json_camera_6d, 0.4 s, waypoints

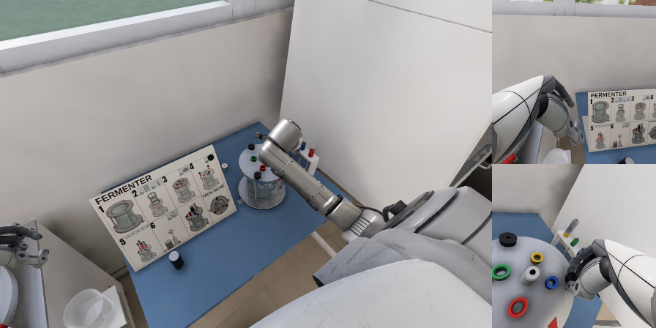R 152 -22 893, 0 67 74, 49 -65 59, 17, tips 16 36 134, 26 69 135, 6 70 134, -11 47 60. L -439 174 508, 39 24 89, 72 52 -46, 18, tips 16 -27 122, 18 -75 123, 7 -47 80, -11 -43 71. Base. Head -34 48. Camera 1618, 0 -67 -74
{"right": {"position": [0.152, -0.022, 0.893], "rotation": [-0.874, -0.361, 0.327, 0.486, -0.647, 0.588], "gripper": 0.017, "thumb": [0.016, 0.036, 0.134], "index": [0.026, 0.069, 0.135], "middle": [0.006, 0.070, 0.134], "ring": [-0.011, 0.047, 0.060]}, "left": {"position": [-0.439, 0.174, 0.508], "rotation": [0.576, -0.817, -0.031, 0.717, 0.523, -0.462], "gripper": 0.018, "thumb": [0.016, -0.027, 0.122], "index": [0.018, -0.075, 0.123], "middle": [0.007, -0.047, 0.080], "ring": [-0.011, -0.043, 0.071]}, "base": [0.000, 0.000, 0.000], "head": [-0.592, 0.838]}

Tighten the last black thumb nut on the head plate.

{"right": {"position": [0.154, -0.023, 0.893], "rotation": [-0.869, -0.366, 0.333, 0.495, -0.643, 0.584], "gripper": 0.022, "thumb": [0.016, 0.033, 0.133], "index": [0.027, 0.072, 0.135], "middle": [0.006, 0.074, 0.134], "ring": [-0.011, 0.047, 0.060]}, "left": {"position": [-0.438, 0.174, 0.508], "rotation": [0.576, -0.817, -0.032, 0.716, 0.523, -0.462], "gripper": 0.017, "thumb": [0.016, -0.027, 0.122], "index": [0.018, -0.075, 0.123], "middle": [0.007, -0.047, 0.080], "ring": [-0.011, -0.044, 0.071]}, "base": [0.000, 0.000, -0.001], "head": [-0.591, 0.838]}
